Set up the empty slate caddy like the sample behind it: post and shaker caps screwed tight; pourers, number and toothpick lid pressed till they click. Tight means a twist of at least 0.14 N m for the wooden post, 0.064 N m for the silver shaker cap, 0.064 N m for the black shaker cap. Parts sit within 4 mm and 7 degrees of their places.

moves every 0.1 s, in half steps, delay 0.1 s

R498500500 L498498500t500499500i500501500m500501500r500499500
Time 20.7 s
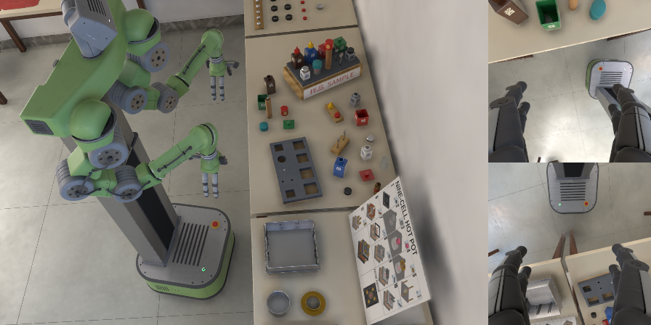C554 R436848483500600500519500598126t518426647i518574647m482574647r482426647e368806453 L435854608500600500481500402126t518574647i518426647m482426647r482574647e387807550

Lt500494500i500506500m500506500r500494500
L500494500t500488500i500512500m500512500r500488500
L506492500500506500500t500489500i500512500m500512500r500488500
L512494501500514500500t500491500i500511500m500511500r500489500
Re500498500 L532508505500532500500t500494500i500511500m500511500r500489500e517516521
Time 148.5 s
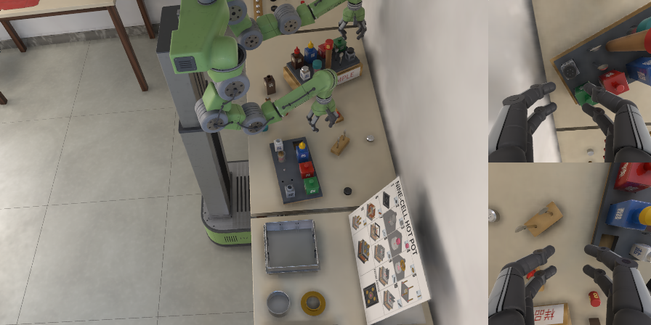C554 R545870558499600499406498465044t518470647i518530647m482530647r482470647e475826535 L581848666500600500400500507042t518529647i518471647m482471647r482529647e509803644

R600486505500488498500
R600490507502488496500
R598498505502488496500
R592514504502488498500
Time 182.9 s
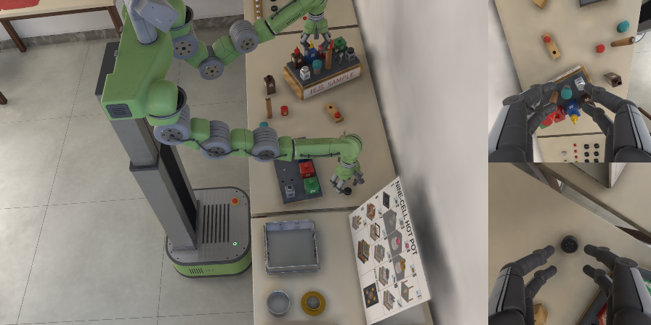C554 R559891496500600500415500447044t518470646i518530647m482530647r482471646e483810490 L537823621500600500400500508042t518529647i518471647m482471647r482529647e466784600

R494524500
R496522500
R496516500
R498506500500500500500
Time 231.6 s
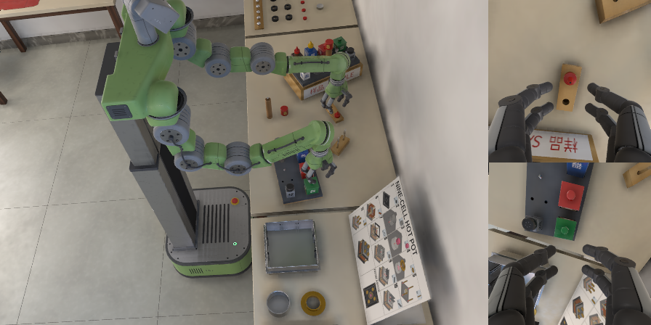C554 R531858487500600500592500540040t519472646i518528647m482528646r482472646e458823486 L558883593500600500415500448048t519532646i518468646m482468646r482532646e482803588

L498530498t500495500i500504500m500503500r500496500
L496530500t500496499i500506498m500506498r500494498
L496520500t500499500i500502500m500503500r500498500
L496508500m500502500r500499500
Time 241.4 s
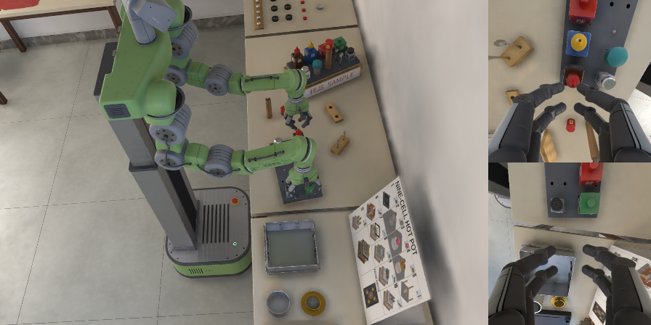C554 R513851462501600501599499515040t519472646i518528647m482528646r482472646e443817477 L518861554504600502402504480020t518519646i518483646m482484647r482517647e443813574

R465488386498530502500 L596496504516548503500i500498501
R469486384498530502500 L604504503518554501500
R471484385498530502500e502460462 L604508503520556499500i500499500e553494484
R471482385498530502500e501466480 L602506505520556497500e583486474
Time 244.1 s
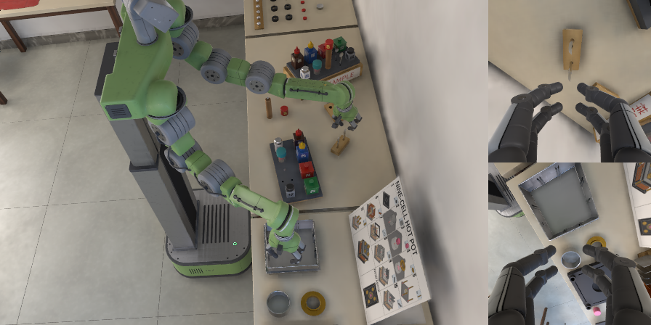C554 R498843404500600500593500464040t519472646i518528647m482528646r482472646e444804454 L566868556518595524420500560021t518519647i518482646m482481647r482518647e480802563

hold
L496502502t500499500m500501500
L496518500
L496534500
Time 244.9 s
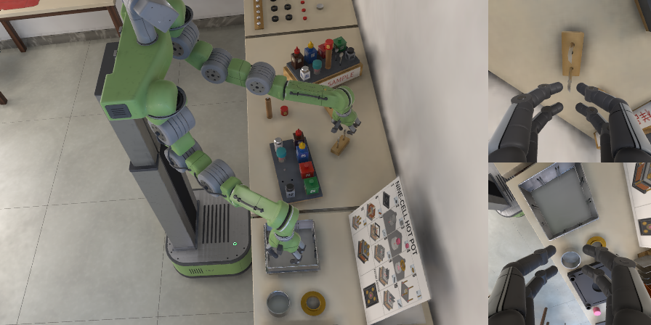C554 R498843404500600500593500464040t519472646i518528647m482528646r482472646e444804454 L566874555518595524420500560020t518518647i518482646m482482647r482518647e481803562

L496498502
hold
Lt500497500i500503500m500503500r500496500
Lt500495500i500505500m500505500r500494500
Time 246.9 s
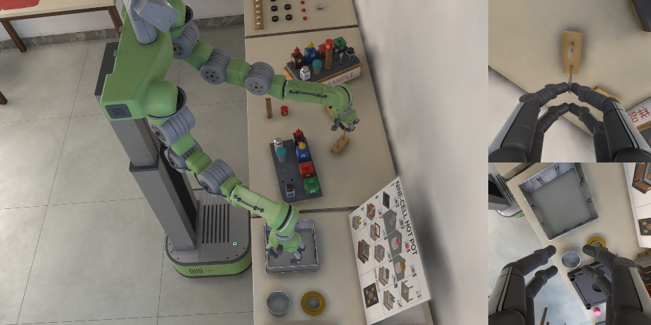C554 R498843404500600500593500464040t519472646i518528647m482528646r482472646e444804454 L565870555518595524420500560001t518508646i518491646m482493646r482505646e479803563

L421464476500478500500
R496498502 L410464462498474500500
L410464448498470500500
L415464438500470500500
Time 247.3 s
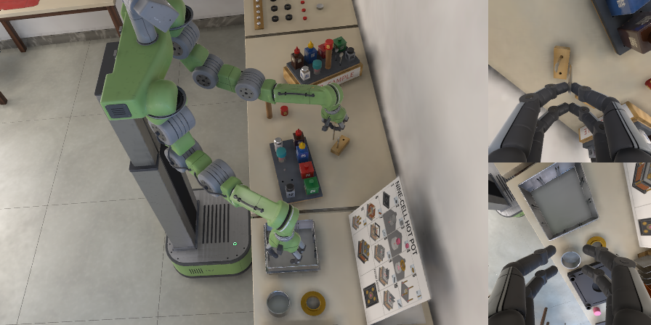C554 R498843404500600500593500464040t519472646i518528647m482528646r482472646e444804454 L551863550516596525413502549001t518508646i518491646m482493646r482505646e469810561

L421466430500470502500
L425468424498470502500
L428470423498470500500
L426478420498470500500
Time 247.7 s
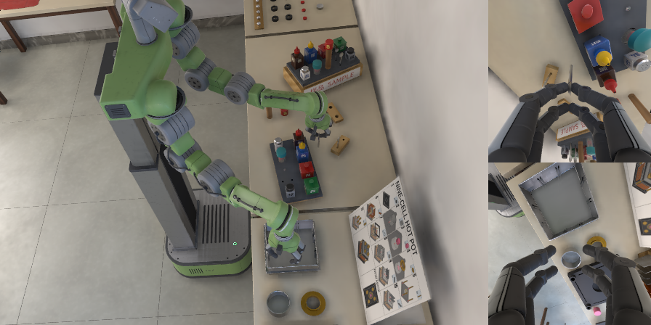C554 R497843404500600500593500464040t519472646i518528647m482528646r482472646e444804454 L534855536511596527404503529001t518508646i518491646m482493646r482505646e460807556

L424486420498470500500
L419506426498470500500
L419526436500470500500
L414540446498470500500
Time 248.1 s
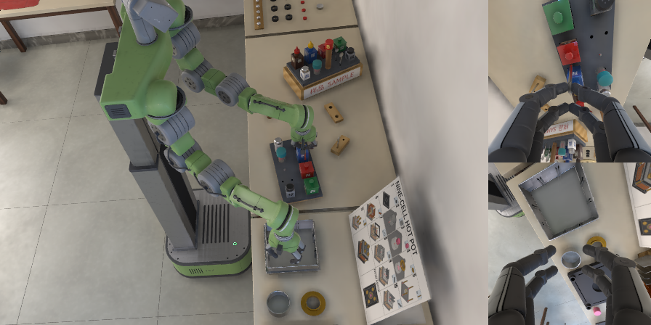C554 R497843404500600500593500464040t519472646i518528647m482528646r482472646e444804455 L518853519506596528400504508001t518508646i518491646m482493646r482505646e453802549

L414544456498472500500
L423542470498478500500
L437534483498484500500
L460522494500490500500
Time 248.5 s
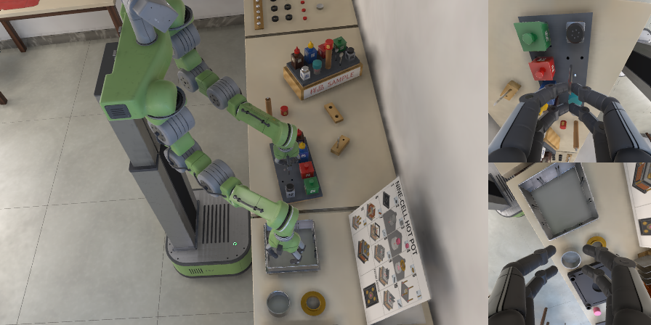C554 R498843404500600500593500464040t519472646i518528647m482528646r482472646e444804455 L501862509501596528401505488001t518508646i518491646m482493646r482505646e445803547

L482512497
L494510500
L498512502
L500510502
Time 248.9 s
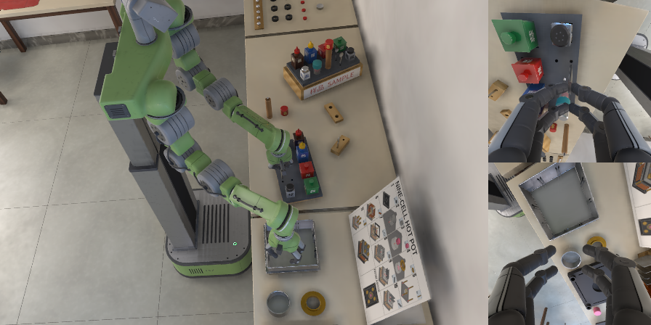C554 R498843404500600500593500464040t519472646i518528647m482528646r482472646e444804454 L495866508500596528401505484001t518508646i518491646m482493646r482505646e443805547

L498508502498498500500
L498506502
L498502504500500500500
L498500504
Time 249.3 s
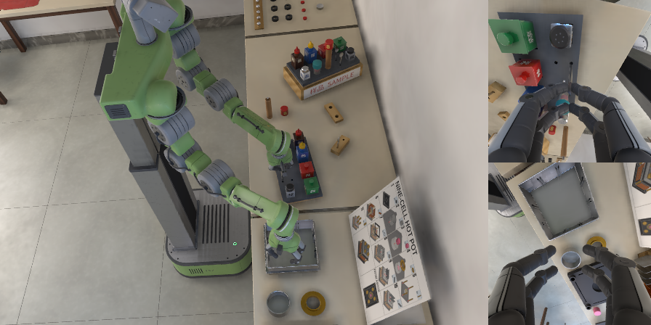C554 R498843404500600500593500464040t519472646i518528647m482528646r482472646e444804455 L495868508500596528402505483001t518508646i518491646m482493646r482505646e443805547

hold
hold
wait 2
L500496498500500502500
L502496494
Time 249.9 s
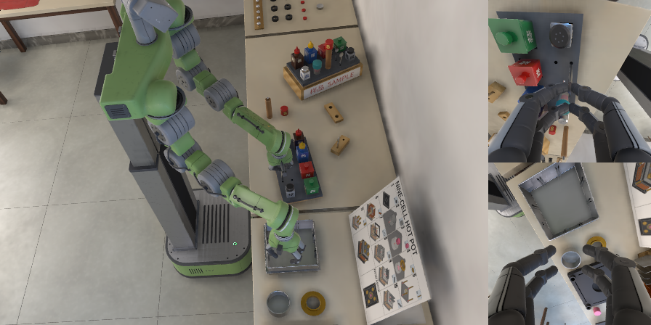C554 R498843404500600500593500464040t519472646i518528647m482528646r482472646e444804454 L495868508500596528402505483001t518508646i518491646m482493646r482505646e443805547

L500498496500500502500
L498504500
hold
hold
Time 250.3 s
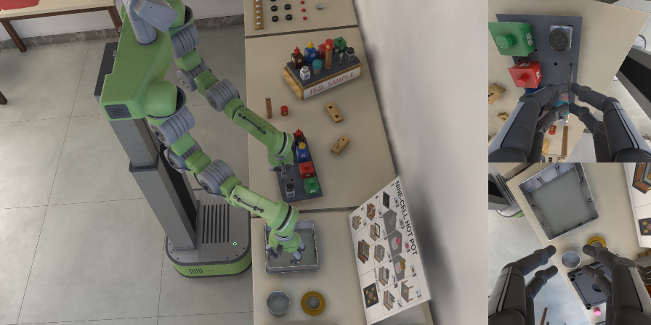C554 R498843404500600500593500464040t519472646i518528647m482528646r482472646e444804454 L496869507498596528401503483001t518508646i518491646m482493646r482505646e444805546

hold
hold
hold
L498500502502500500500
hold
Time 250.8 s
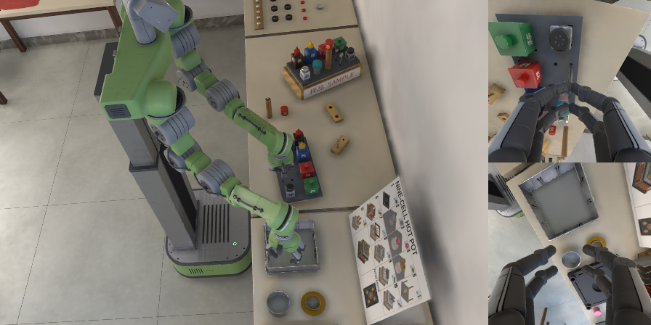C554 R498843404500600500593500464040t519472646i518528647m482528646r482472646e444804454 L496869507498596529401503483001t518508646i518491646m482493646r482505646e444805546

L498502502e502506496
L498506502e502508496
L498508504e502506496
L498506502e502506498
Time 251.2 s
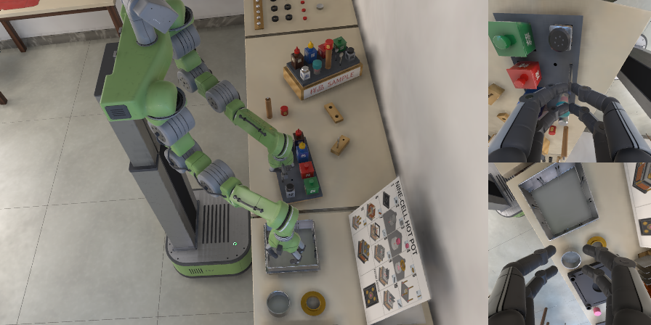C554 R497843404500600500593500464040t519472646i518528647m482528646r482472646e444804454 L496870507498596529401503483001t518508646i518491646m482493646r482505646e445806546

L496510504
L494510504502500500500
L494508504
L494508504
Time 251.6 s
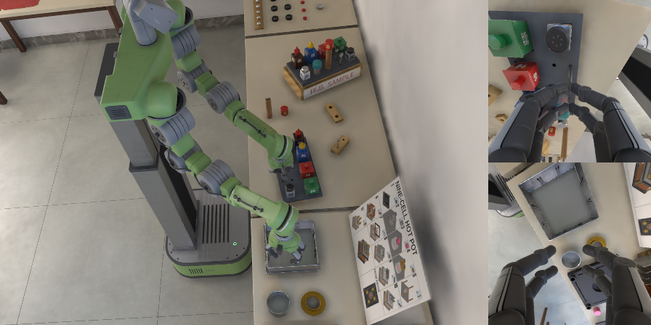C554 R498843404500600500593500464040t519472646i518528647m482528646r482472646e444804454 L495872507498595530401503483000t518508646i518491646m482493646r482505646e444807546

L494508506500500502500
L494510504
L496508502
L498506502
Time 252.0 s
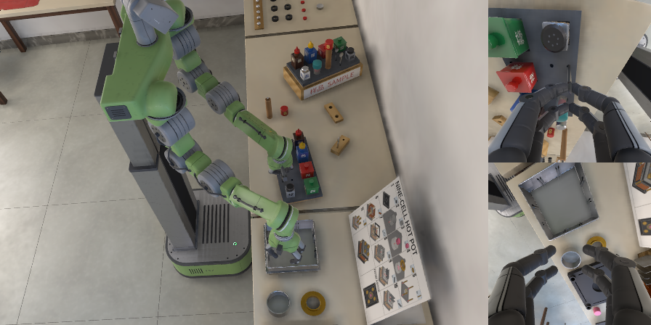C554 R498843404500600500593500464040t519472646i518528647m482528646r482472646e444804454 L495874508497595530401502483000t518508646i518491646m482493646r482505646e444808546

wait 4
Lt500495498i500507497m500506497r500493497
Lt500498499i500503499m500502499r500498499
Lt500501500i500499500m500499500r500501500
Lt500501500i500499500m500499500
Lt500502500i500498500m500498500r500502500
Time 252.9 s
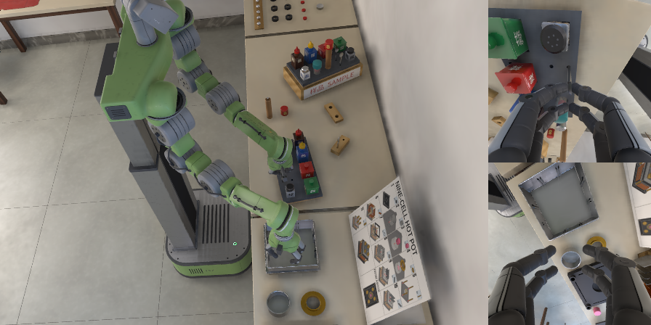C554 R498843404500600500593500464040t519472646i518528647m482528646r482472646e444804454 L495875508497595530401502483003t518509646i518490646m482492646r482506646e444808546

Lt500502500i500498500m500498500r500502500
Lt500506500i500494500m500494500r500507500
Lt500506500m500493500r500509500
Li500496500
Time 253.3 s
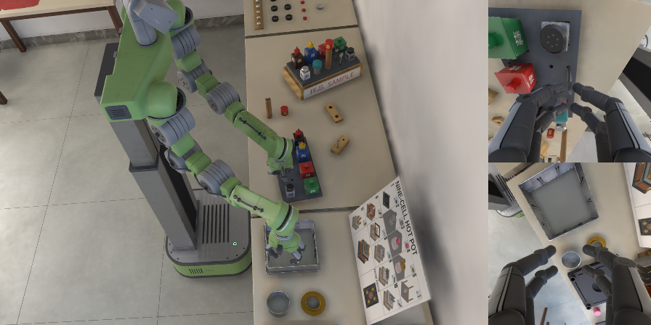C554 R498843404500600500593500464040t519472646i518528647m482528646r482472646e444804454 L495875508497595530401502483011t518513646i518486646m482488646r482510646e444808546

hold
hold
L496494502
L496490502
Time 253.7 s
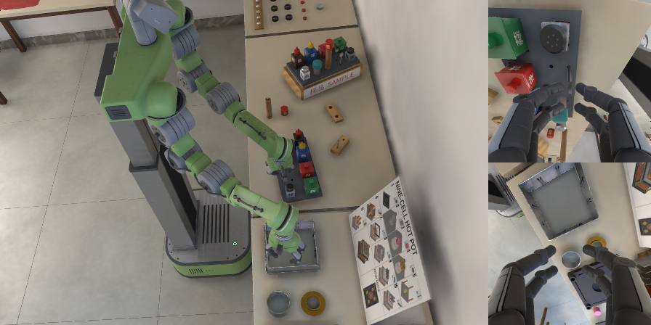C554 R498843404500600500593500464040t519472646i518528647m482528646r482472646e444804454 L495875508497595530401502483017t518516646i518484646m482484646r482516646e444808546

L496488502
L498484502
L498476500
L498472500
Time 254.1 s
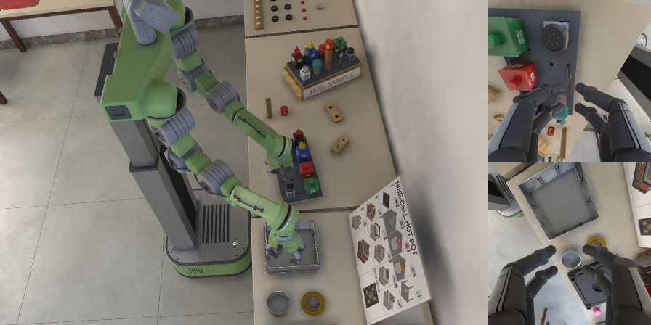C554 R497843404500600500593500464040t519472646i518528647m482528646r482472646e444804454 L494872508497595530401502483017t518516646i518484646m482484646r482516646e444807546

L498482502
hold
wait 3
L498496502t500502500i500498500m500498500r500502500
L500490504
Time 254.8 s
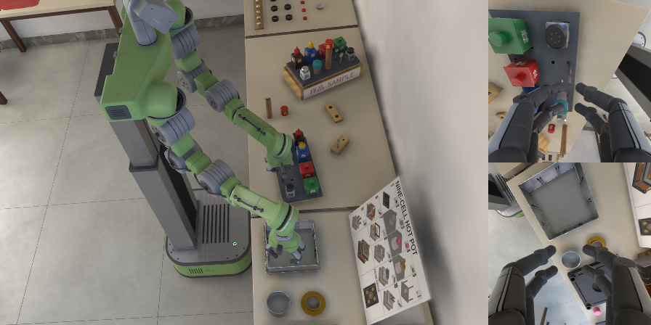C554 R498843404500600500593500464040t519472646i518528647m482528646r482472646e444804454 L494869507497595530401502483017t518516646i518484646m482484646r482516646e444805546

L506484508500504500500
L515480515498508500500
L541476530494516500500
L566476545490524500500
